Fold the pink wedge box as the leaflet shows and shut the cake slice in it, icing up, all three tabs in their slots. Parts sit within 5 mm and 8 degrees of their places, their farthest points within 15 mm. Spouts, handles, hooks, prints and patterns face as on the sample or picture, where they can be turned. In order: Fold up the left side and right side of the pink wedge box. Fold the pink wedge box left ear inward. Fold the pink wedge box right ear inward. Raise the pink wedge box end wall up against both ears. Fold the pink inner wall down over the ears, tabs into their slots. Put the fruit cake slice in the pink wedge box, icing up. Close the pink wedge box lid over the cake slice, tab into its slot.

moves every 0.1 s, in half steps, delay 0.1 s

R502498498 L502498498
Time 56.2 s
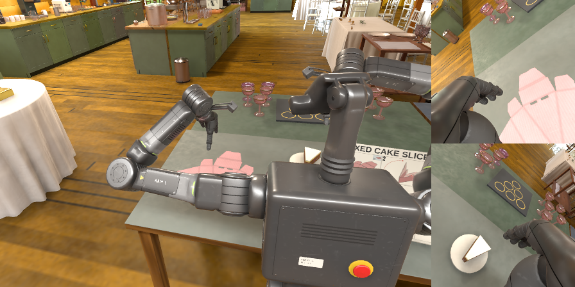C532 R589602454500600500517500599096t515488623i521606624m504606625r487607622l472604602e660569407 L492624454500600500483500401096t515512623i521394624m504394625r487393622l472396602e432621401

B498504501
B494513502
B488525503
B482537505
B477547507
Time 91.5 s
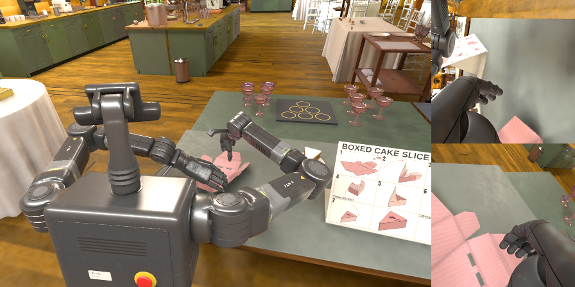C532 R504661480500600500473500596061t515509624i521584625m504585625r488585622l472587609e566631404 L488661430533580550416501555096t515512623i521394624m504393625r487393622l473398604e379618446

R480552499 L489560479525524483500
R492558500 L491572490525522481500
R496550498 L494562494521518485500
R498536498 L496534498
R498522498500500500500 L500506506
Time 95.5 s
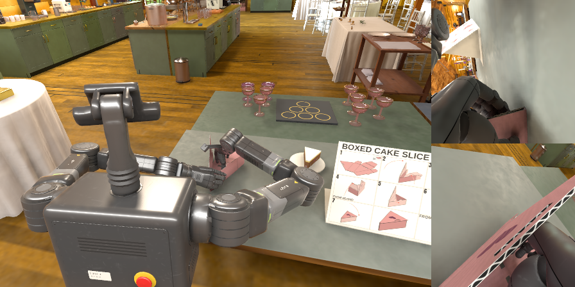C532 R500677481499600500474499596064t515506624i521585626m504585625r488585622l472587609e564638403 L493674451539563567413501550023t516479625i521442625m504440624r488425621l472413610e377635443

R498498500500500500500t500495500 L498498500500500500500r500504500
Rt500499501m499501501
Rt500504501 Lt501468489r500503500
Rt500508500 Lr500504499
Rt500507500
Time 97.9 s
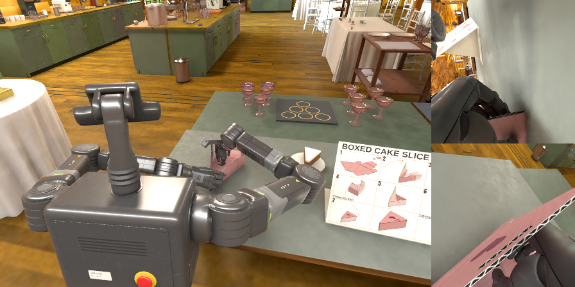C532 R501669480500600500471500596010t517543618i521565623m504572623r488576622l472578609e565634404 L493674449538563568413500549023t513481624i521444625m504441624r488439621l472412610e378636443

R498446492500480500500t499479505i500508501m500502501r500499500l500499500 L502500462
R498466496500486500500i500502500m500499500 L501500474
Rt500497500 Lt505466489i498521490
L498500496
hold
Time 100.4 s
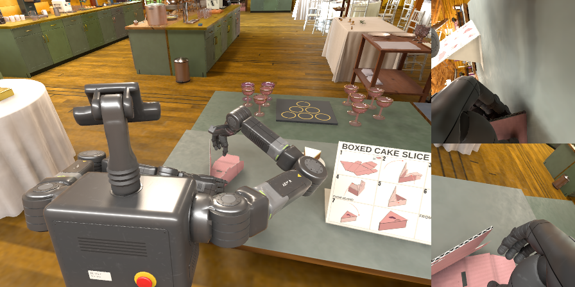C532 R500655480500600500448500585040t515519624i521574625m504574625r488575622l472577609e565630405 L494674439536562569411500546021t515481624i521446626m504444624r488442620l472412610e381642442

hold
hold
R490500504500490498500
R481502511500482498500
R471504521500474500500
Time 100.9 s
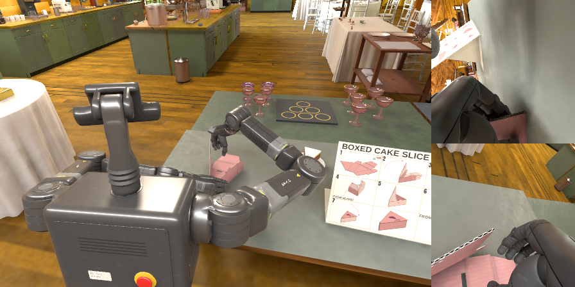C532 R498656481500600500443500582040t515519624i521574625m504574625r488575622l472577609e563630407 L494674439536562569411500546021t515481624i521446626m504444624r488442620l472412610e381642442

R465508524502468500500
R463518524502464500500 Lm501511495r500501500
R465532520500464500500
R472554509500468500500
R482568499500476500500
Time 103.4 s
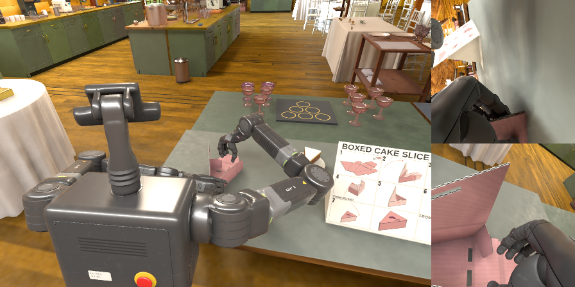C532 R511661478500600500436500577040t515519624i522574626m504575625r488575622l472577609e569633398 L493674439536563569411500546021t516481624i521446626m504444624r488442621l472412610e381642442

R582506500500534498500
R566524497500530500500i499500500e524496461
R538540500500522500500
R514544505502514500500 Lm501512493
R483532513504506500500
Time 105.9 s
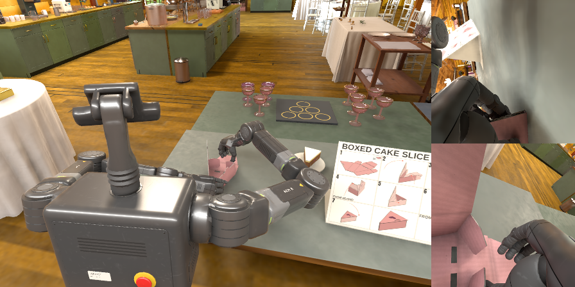C532 R508670486495600505431493572043t523517625i521574625m504574625r488575622l472577609e565637401 L493674439535563570411500545021t516482624i521447626m505445623r488444620l472412610e382642442

R495506512494466494500t492502500
R494510504494462494500
R492512496496462492500t498501500e479494525
R489514483498468494500e489496513
R485512473500474498500
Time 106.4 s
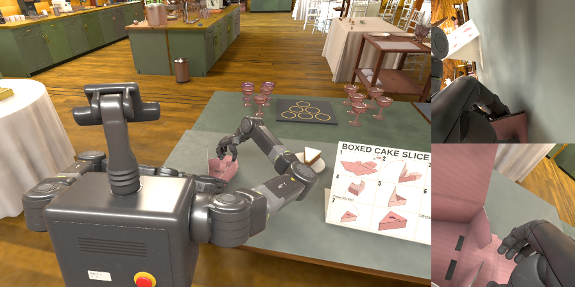C532 R506673486500600500412500547040t515519625i521574625m504574625r488575622l472577609e560637408 L493674439535563570411500545021t516482624i521447626m505445623r488444620l472412610e382642442

R486514465500482500500
R486514463500490500500 Lt500459486r500501500
R488516465
R489512471500498500500
R493510482
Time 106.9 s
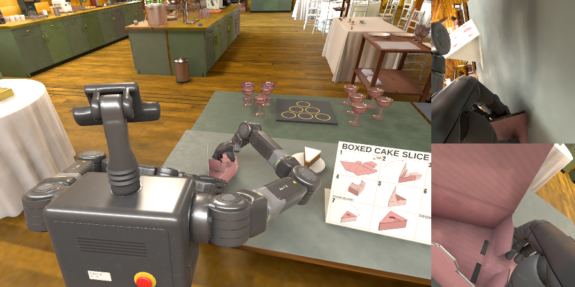C532 R504677479500600501408500539040t511520624i521574625m504574625r488575622l472577609e563639404 L493674439535563570411500545021t516482624i521447626m505445623r487444621l472412610e382642442

Rt505499500
Rt507499500
Rt509499500i501500500
Rt510499501
Rt511499501 Lt499466490i498522489m500509495r501500500
Rt512500501 Lt498472493i498519491m500508496r500500501l500499500
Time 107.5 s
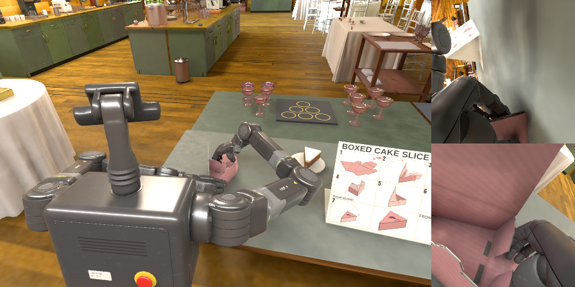C532 R503677478500600500407500538040t510519624i521574625m504574625r488575622l472577609e562639404 L493674439535563570411500545022t516482624i521447626m504445623r488443621l472412610e382642442

R494502492t513500501i500501501 Lt497476495i499517493m500506497r500499501
R494498492 Lt497479496i499515494m500505498
R492496494t510499501 Lt499480496i496514494m500503498r500502499l501499500
R492498498 Lt499481496m500502499
R490500500t502499500i500501500 Lt501482497i497513495
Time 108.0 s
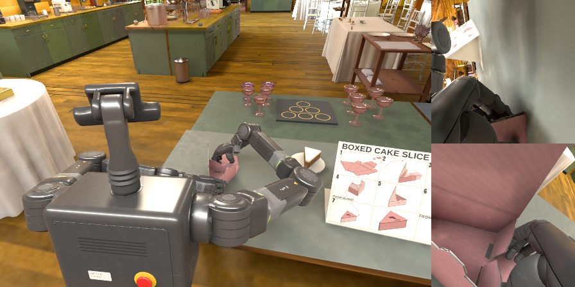C532 R503677478500600500408500538041t521519625i521574626m504574625r488575622l472577609e563639404 L493674439535563569411500545023t514484624i522447626m504445623r488444621l472411609e382643442

R492504498t501500500 Lt501483498i498512495m500502500
R494506496t499501500 Lt501484498m500501500r500500501
Rt498502500
R496506498t498502499 Li499511496r500501500
Rt497502499i500501499 Lt502485498r500502499
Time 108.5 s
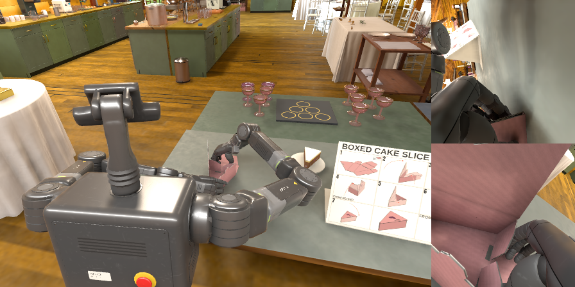C532 R502677478500600500408500538042t519518625i521574626m504574625r488575622l472577609e562639404 L493674439535563569411500545023t514484625i521447626m504445624r488444622l472411609e381643442

Rt497503499
Rt497503500 Lr500501500
Rt497503500 L500498506498500500500t502480496i499516493m500502499
R496504504500496500500t497503500 L500486506490500502500t503468492i498522490m501505498r500502499l500501500
R494506510500492500500t496502500 L502470508482500505500t505457486i497527486m501508496r500504498
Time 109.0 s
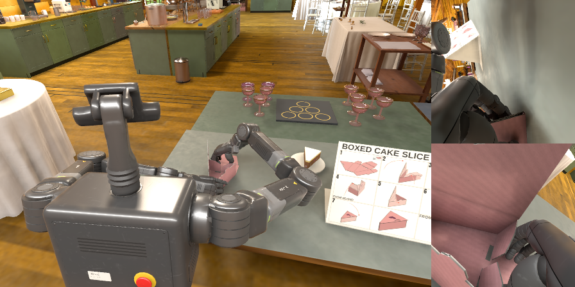C532 R502677478500600500407500538041t517519624i521575625m504574625r488575622l472577609e562639405 L493674439535565567411501545022t514483625i522447626m504445624r488444622l472411609e381641442

R495506514t496502500i501499500 L501456514476500507500t505457485i497527485l500502500
R499506516i501499501 L503452516472500509500t504457485i496529485m500510496
R501506516 L505448522466500508500l500502500
R503506516t496502500 L507448526463500510500i497530484
R505506518 L507446530461500510500
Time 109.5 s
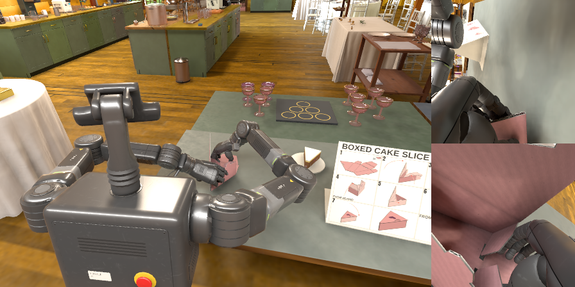C532 R502677482500600500406500535038t514521624i522573626m504574625r488575622l472577609e559639408 L494664442528583547410505544021t515482625i521447626m504446624r487445621l472415609e383624446

R505506518i499501500 L508448532463500510500t505457484l501502500
R507506522t499499500 L510450537462500508500
R513506527502504498500 L510454539462500508500
R519506527t498498500i499501500 L510458541463500510500
R525506525500506500500 L510462543463500510500t504464489i497526487m501508496r501502500l500501500
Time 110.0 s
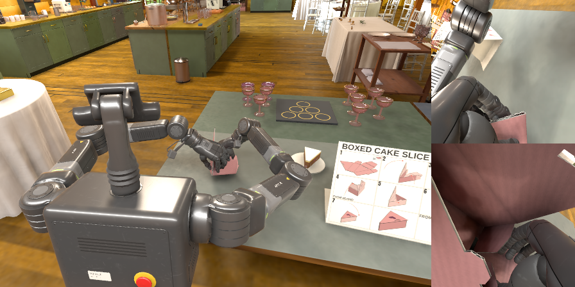C532 R505677488500600500407500536038t515522624i521574625m504574625r488575622l472577609e556639411 L496653450520597516410511541020t515482625i521447626m504446624r487445621l473417609e390618447

R527506521500506500500t498497500 L512466543463500510500t504466490i497525488e548494498
R527506521t498496501 L512470545463500510500t503468491i497524488m501507496
R527506519500504498500 L512474547463498510500t503468491
R525504517500506498500t498496501 L510480545466498508500
R517498513t497495500i501500500 L507488528478500505500t504464489i497526487m500508496l500501500
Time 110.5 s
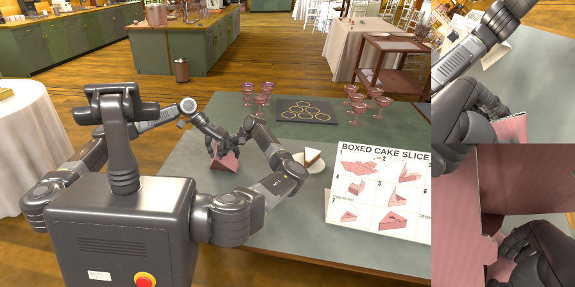C532 R511677493500600500409500540038t516522624i520575625m504574625r488575622l472577609e555637413 L499646461511598484408516537021t515482625i522447626m505446624r488445622l473418609e406617446

R510490504t497495500 L502496510494500502500t504465490
R508484498t498495500 L493504486512500497500t504466490i497525488
R510480496t501499500m500501500r500501500l500501500 L486510467524498493500t504468491i498525488
R507480514500502498500t502501500 L482516453530500491500e430502507
R502478534498504496500 L484522449535500490500
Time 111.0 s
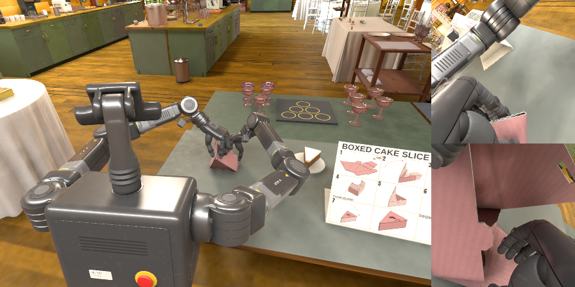C532 R514674495501600500409501542043t514517624i521575625m504575625r488576622l472577609e555635413 L498648457513599494409514538021t515482625i521447626m504446624r488445622l473418609e399617447

R496478546496506494500 L484526449537500490500
R492476546496508492500 L484530449537500490500r500501500
R486470541496512490500 L484532451537500490500
R480464535495516488500 L486536451537500488500
R477466527495518488500 L486538455537500488500
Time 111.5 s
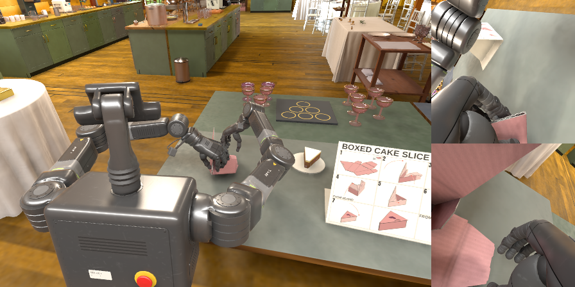C532 R512667506508600495413509549043t515518624i521575625m504575625r488576622l472578609e542627424 L495656447522594527410510542021t515482625i521447626m504446624r488445622l473418609e386616447

R475468521495516488500 L488540459537502490500e482502497
R479474513495514490500 L490542463539502490500e488516499
R484480507496510492500 L490544467539502490500
R492490504 L491546472537500490500
L493542480533500490500t504464489i498527487m500509495r500502499l500501500
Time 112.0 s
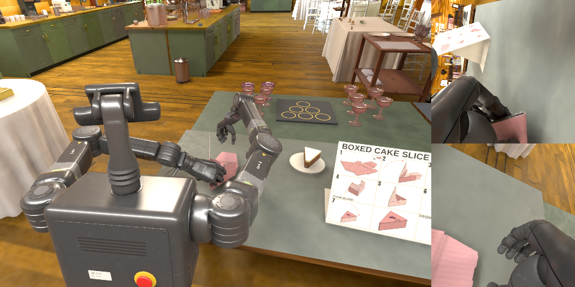C532 R508662510514598490420517558043t515518624i521575625m504575625r488576622l472578609e535621428 L493667439531578555411504545021t515482625i521447626m504446624r488445622l473418609e383623446

R498498498 L495538484530500491500t504468491i498525488m500508495
L497532488526500493500r500501500
L498528492520500495500
L498526494512500497500
L498516498
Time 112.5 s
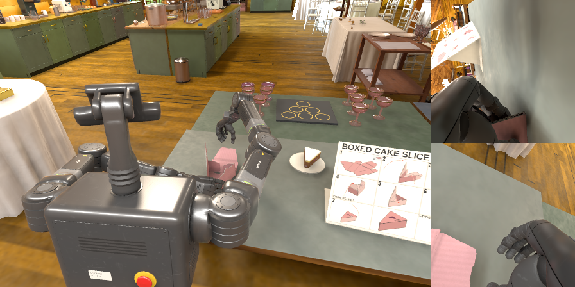C532 R508662510514598490420517557043t515518624i521575625m504575625r488576622l472578609e535621428 L493674437535563569411500546021t514483625i521448626m503446623r488445622l472419609e382637444

Lt505465490r500502499
Lt506461488i498527486m502509495r500503499l500501500
Lt507458486i498529485m502510495
Lt507456484i498529484l500501500
R500512498498502498500e494496502 Lr500503499l500501500
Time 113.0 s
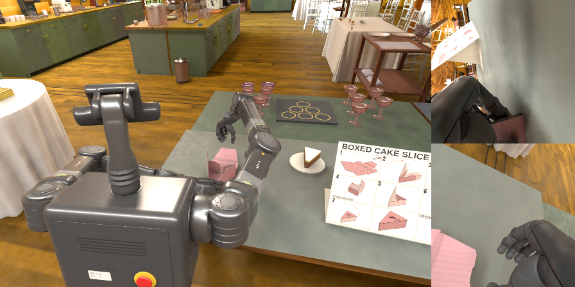C532 R508662510514598490420517557043t515518624i521575625m504575625r488576622l472578609e535621428 L493675437536562570411500545020t514483625i521448626m505447623r487445622l472420609e382638444

R500536502494504494500 Lm500510494
R498552502493504490500
R492554496495502490500
R491534486494500492500
R491512474494496492500
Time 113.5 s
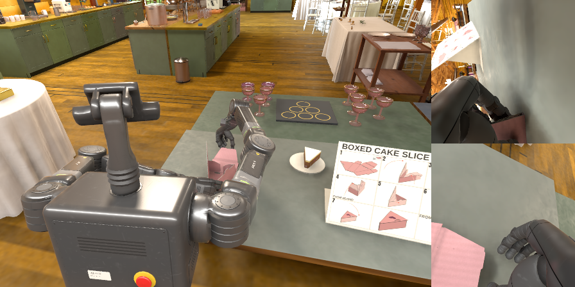C532 R507673509521597484423526558043t515518624i521575625m504575625r488576622l472578609e531624429 L493675437536562570411500545020t514483625i521448626m506447623r487446622l472421609e382638443

R491488470494496492500 Lt508457485i498529484r501504499l500501500
R493470470495496490500
R493458470493496490500
R494456468491494488500t501500500 Lt508456484l500501500
R494460466491494488500
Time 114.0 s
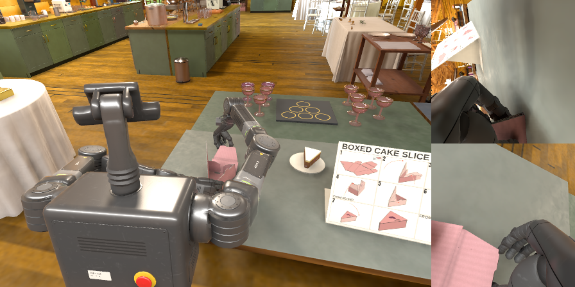C532 R506666501530593479423537553042t514518624i521575625m504575625r488576622l472578609e534621428 L493675437536562570411500545020t514483625i521448626m506447623r487446623l472422609e382638443

R492464464493496488500
R492472460493496490500t501500500 Ll500502500
R490478455493496490500e518488493
R488488453494496492500e522492491
R488500451494496492500 Lt508456484l500502500
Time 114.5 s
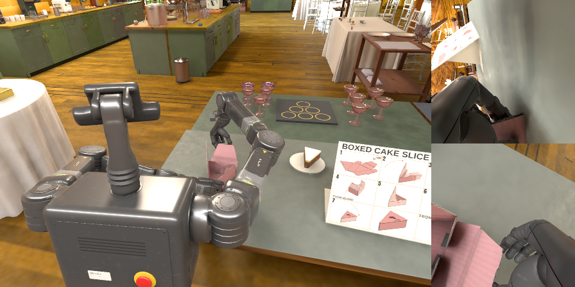C532 R504660491540588476425547547042t514518624i521575625m504575625r488576622l472578609e539618426 L493675436536562570411500545020t514482625i521448626m506447623r487446623l472424609e382638444

R488508449494494492500t502500500
R488512449494494492500
R490512453496496494500 Lt509456484l501502500
R492510460498496498500
R491506470
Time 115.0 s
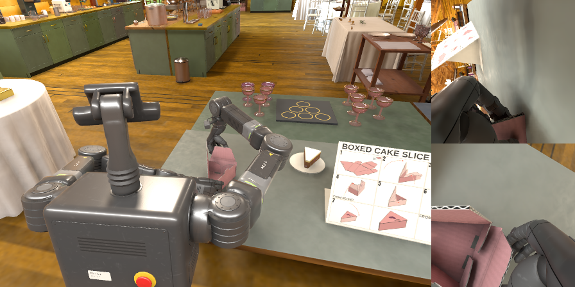C532 R502663479546585474426553542042t515518624i521575625m504575625r488576622l472578609e545621423 L493674436536562570411500546020t515482625i521448626m506447623r487446623l473427609e382638443

R493500480
R495498486498508500500
R498496490500522500500
R500498492500534500500
R500498492500540500500
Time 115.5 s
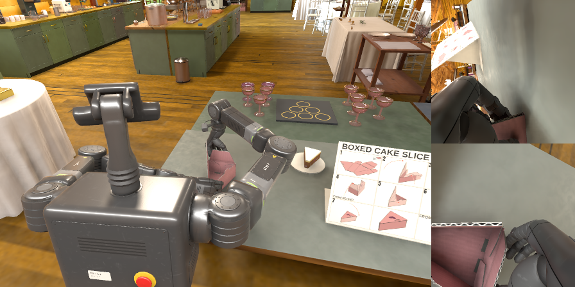C532 R501663476543585469432553551041t513519624i521575625m504575625r488576622l472578609e547622422 L493674436536562570411500546020t515483625i521448626m506447623r487446623l473427609e382638443

R500498492500540500500
R498498492500540500500t506499501e508496494
R498498492500540502500t508499501
R498498490502540502500t509499501
R500502490504540502500t509499500
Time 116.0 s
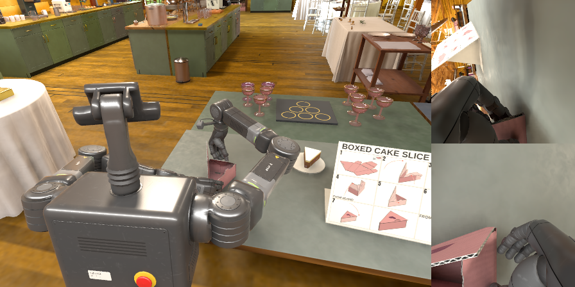C532 R501663474529585456453552571042t514518624i521575625m504575625r488576622l472578609e549621420 L493674436536562570411500546020t515483625i521448626m506447623r488446623l473427609e382638443

R500500492504540502500
R500500492506540502500
R498500492508540502500
R498500492510538502500t501501500
R498500494510538502500
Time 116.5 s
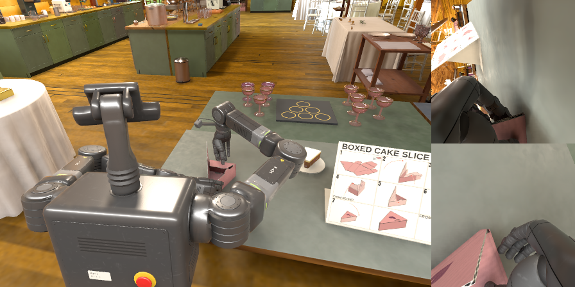C532 R501663472511588454480547586043t519517624i521575625m504575625r488576622l472578609e554623417 L493674436536562570411500546020t515483625i521448626m506447623r488446623l473427609e382638443

R498500494512538503500t500502500
R498502494516536501500t500502500e521500483
R496506492518534499500
R494510492518534499500t503503501
R492514492520530499500t506504501
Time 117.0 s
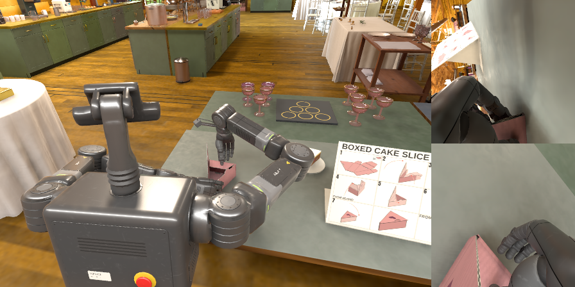C532 R500662472497594465509535593044t511516624i521575625m504575625r488576622l472578609e558623413 L493674436535562570411500546020t515483625i521448626m506447623r488446623l473427609e382638443

R493520490518522497500
R493526490518516495500t510505501 Lt510456484i497529484r501505498l500501500
R491530490518512495500t511505501
R491542486522512493500t512505501
R491556480530510491500t514505501 Lr500504498l500502500
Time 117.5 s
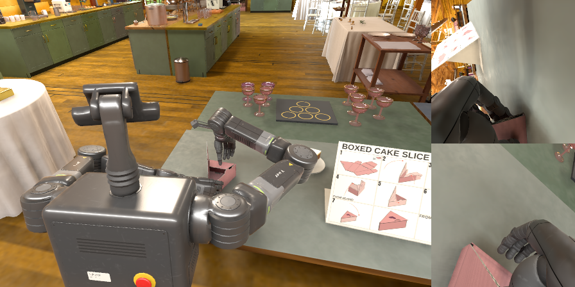C532 R500661472495598482524519595043t509517624i521575625m504575625r488576622l472578609e560623412 L493674436535562570411500546020t515483625i521449626m506447623r488446622l473428609e382638443

R500500502500500500500t515505501i500501500 L500500502500500500500
R502504506492498502500t515503501
Rt510499501
Rt503499500 Lm499509496l500502500
Rt501499500
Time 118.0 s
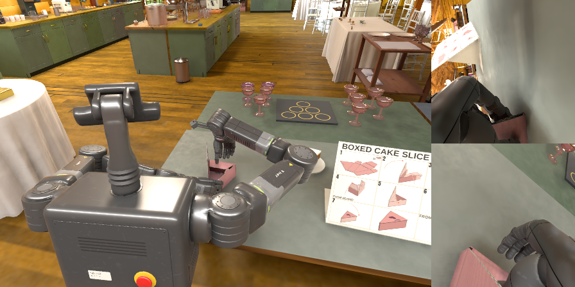C532 R500661472494598483525518595039t523522625i521576625m504575625r488576622l472578609e560623412 L493674436535562570411499546020t516483625i522449626m505447623r487447622l472430609e383638444

R498500496t500498500 Lt508457485i497526486
R498500498500500498500t498497500 L496500502498498498500t504478496i498514494m500504498r500502499
R498502496t496496500 L494500502496496498500t501500500i501500500m501500500r500499500l500499500
Rt495495500 L494500504496494500500t500501500i501499500m501499500l500498500
R500502494t494495500 L492500506t500502500i500499500m501499500r500499500l500497500
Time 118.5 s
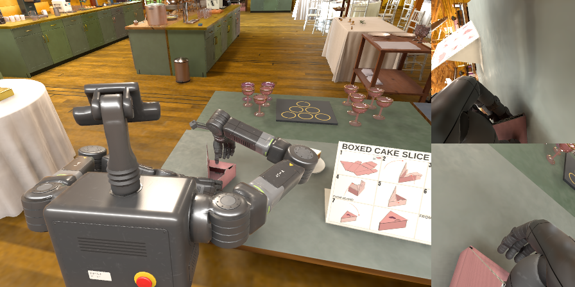C532 R499661472495598483525517595040t521521624i521576625m504575625r488576622l472578609e560623411 L492674436534563570410500544023t516484625i522446627m505446624r487445622l472430610e382638443

R500502494500500498500t494495500 L492500506t500502499i499499499m500498499r500498500l500496500
R500504494498500498500t494495500 L490500507t500502499i500498499m500498499r500497499l500496500
R500504494498500498500t494495500 L492500508t499502499i500488499m500489500r500485500l500492500
R500504492t494495500 L492500508t499503500i500480499m499483501r500479499l501489500
R500506492500500498500t494496501 L496500506t498501500i499480497m499483501r501485498l501493500
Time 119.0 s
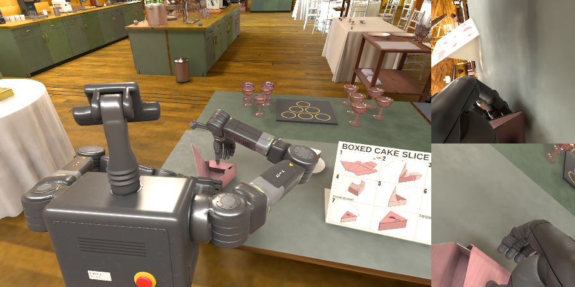C532 R499661471495598483526518595042t516518624i521576625m504575625r488576622l472578609e560623411 L491675438534563570410500543040t516488624i522433626m505433624r487429622l472419610e381638443

R500506492 L500500504t499498500i499491499m499492501r501495499l500499499
R502506492498500498500 Lt500495500i499500500r500502500l500502500
L502500504t500494500i500503501m500502500l500503500
R502512494 L502500506t500494501l500504500
R500518494 L502498506t500494500m500501500l500505500
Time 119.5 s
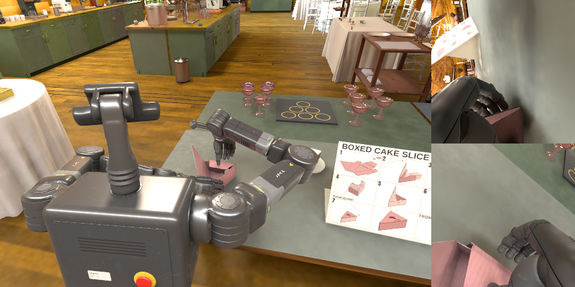C532 R500660471495598482527519595043t514517625i521576625m504575625r488576622l472578609e560623411 L491675439533563570410500543044t516485624i521426625m504426625r487426621l472421609e380638443

R502526492502500498500 L502498504t499494500
R502536492502500496500 Lt499494500
R503544488506500494500t499498500 L502500502t498494500
R501554484512502493500 Lt498494499
R501562482516502491500t500500501 Lt498495499
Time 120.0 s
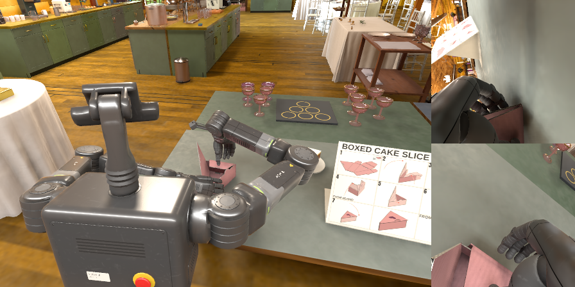C532 R499660471495599487528514595044t512516623i521576625m504575625r488576622l472578609e560624411 L491675439533563570410500543040t516481625i521426625m504426625r487426621l472424609e380638443

R501570482516504491500t501500502
R502502504496500502500t502497502i500501500m500502500r500502500l500502500 L502500502
Rt504496503
Rt503493502
hold
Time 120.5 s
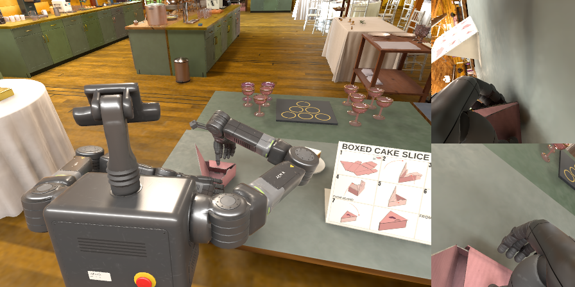C532 R500661472493599486529515595047t514515625i521577625m504577625r488578622l472579609e560625411 L491675440534564570410500543038t514479624i521426625m504426625r487425622l472424609e380638443

Rt502499500 Lt500498500
Lt500499500
Rt501500500 Lm500500501
hold
Rt500503500i500499500m500498500r500498500l500498500 Li500501500m500502500l500501500
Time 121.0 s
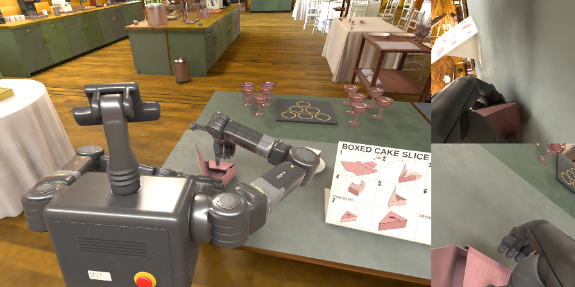C532 R500660471494599488529513595048t515514625i521577625m504577625r488578622l472579609e561624410 L491675440533563570410500543039t515479624i521426625m504426626r487425622l472424609e380638443

R498500498500498498500t500507499i500497500m500499500 L498498498500498500500t500495499l500505500
R496500498498496498500t500515497i499493499m500497499 L496498496500496500500t501485497i500507499m500505498r500502500
R496502498496494498500t501523495i499489498m500494499 L496496494502496500500t502476494i500511498m500507498r500503499l500501500
R496502498496494498500t499497500i500502500m500500501 L498496494t502477494i500510498m500507498r500503499l500501500
R498506496t499488502m500502501 L498496496500498500500t501485496i500510498m500508498l500501500
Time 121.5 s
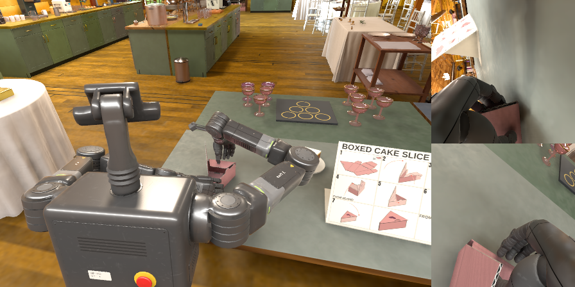C532 R499661471496599486525515596025t516531622i521569624m504572625r488576622l472578609e560624411 L491675439532563571409499541026t516470623i521430625m504428625r487427621l472427609e381638443

R498508494t499483503 Lt500493498i500506499m500505499r500501500
R498510492t499489501 L498498498t499496500i499504500m500504500
R496510494 Lt499499500i499502500m500503500r500500501
R496508496t500497500 Lt499500500i500501500m500502500
Lt499501500i501500500
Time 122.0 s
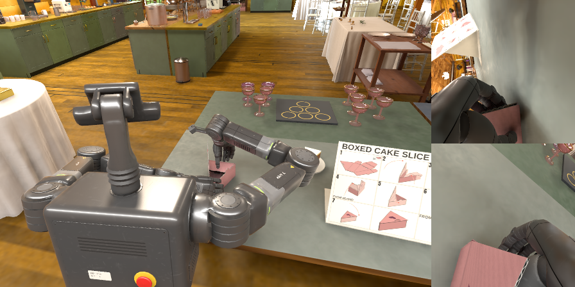C532 R499663470496599486525515596047t514513625i521575625m504575625r488576622l472578609e560625410 L491674439531563571409500540028t515472624i521430625m504429626r487427622l472428609e381638443

Rt501501500 Lt499499500i500501500m500503499r500501500
R498498498t501502500
Rt501503500 Lt499499500
Rt501503500 Lm500502500r500501500
Rt501504499 Lt499499500i500499500
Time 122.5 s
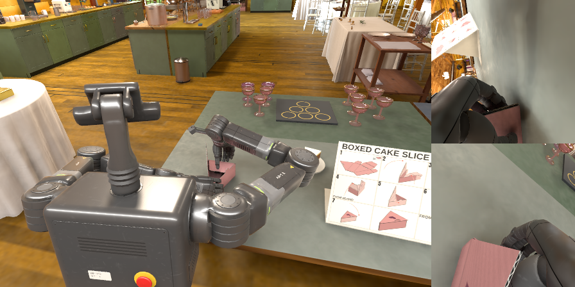C532 R499663470496599486525515596045t515515625i521575625m504575625r488576622l472578609e560625410 L491674439531563571409500540029t515474624i521431625m504430626r487428622l472428609e381638443

hold
Rt501503499 L500500500
Rt500502500 Lt499499499r500501500
Rt500502500
L498498498
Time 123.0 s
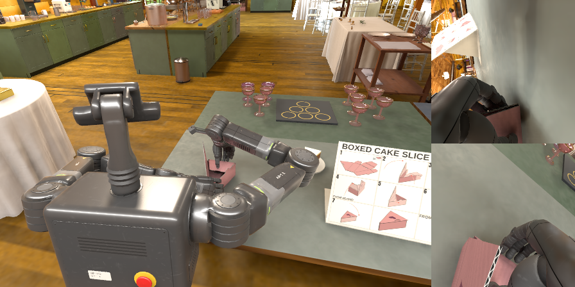C532 R499663470496599486525515596042t515518624i521575625m504575625r488576622l472578609e560625410 L491675439531563571409500540031t515475624i521430625m504430626r487429622l472428609e381638443

Lt500499500
Rt500501501
Lm500501499
hold
hold
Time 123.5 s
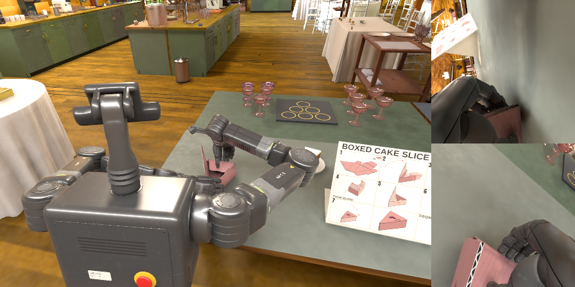C532 R499663470496599486525515596042t515519625i521575625m504575625r488576622l472578609e560625410 L491675439531563571409500540031t515476624i521430625m504430625r487429622l472428609e381639443

R498502498
R498508498502500498500 Lt499498500
R498514498504500498500 Lt500491498i500504499m500503499r500502499
R498516496508500498500t499500499 L500500500t500482495i500508498m500505498r500503499l500501500
R496518494510502496500 L500500500500500498500t501474492i500512497m500508498r500504499
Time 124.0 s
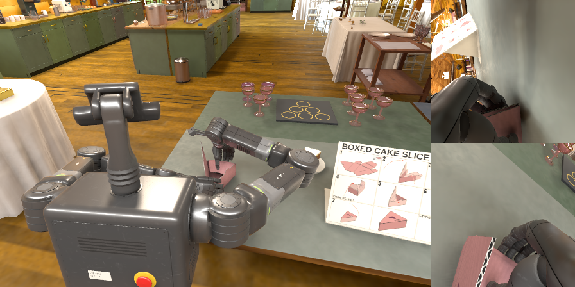C532 R499666470497599488525512596041t515519625i521575625m504575625r488576622l472578609e561627410 L491675439531563571409500540028t516473624i521432625m504430625r487429622l472428609e381639443

R496518494510504496500 L500502498l500501500
R496514496508504498500t500499500 Li499511497m501508498r501504499l500502500
R498510496506502498500 Lt501480493i499511497m501509497r501504499
Lt500488497i500507499m500506498
Rt501498500 Lt500491498i500505499m500505499r500503499
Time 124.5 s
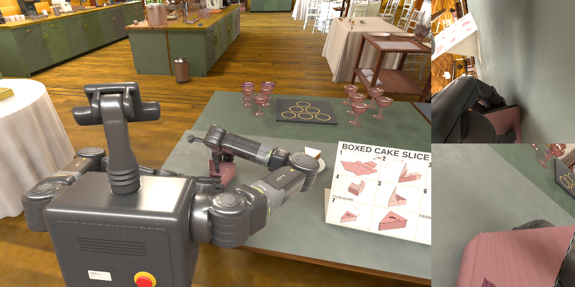C532 R499669469499600495528506596041t515519624i521575625m504575625r488576622l472578609e561629409 L491675439532563571409500540024t515471624i521433625m504431625r488430621l472430610e381639443

Lt500492498i500504499
Lt500493498i500503499m500503499r500502500
Rt500499501 Lt500494498r500501500l501501500
R498500498502500498500i500497500m500496500r500496500l500496500 Lt500494499i500502500
R498506498508502498500i500496500m500495500r500495500l500495500 Lt500493498i500503499m501504499r500502500
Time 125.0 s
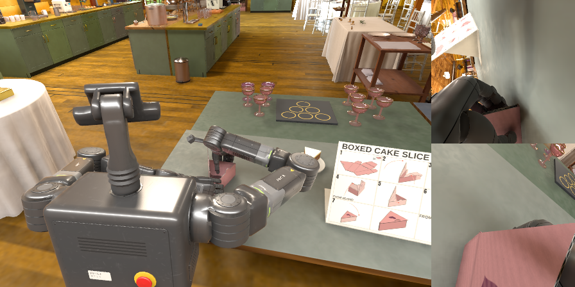C532 R499669469499600495528505596042t515517625i521575625m504575625r488575622l472577609e561629409 L491675439532563571409500540025t515472624i521432625m504431625r487430622l473431610e381639443

R500510498510504496500i500495500m500498500r500494500l500495500e502502496 Lt501488497i500505499m501505499l500501500
R500512500i500495500m500501500r500500499l500495500 Lt501489497
R500514502502500498500t501512498i500496499m500497499r500498499 Lt501489497i500505499r500503499
R500516504t502527493i499490497m500493498r500497499l501499500
R502514504t503538487i499484495m500489497r500496499l501497500 Lt500490498
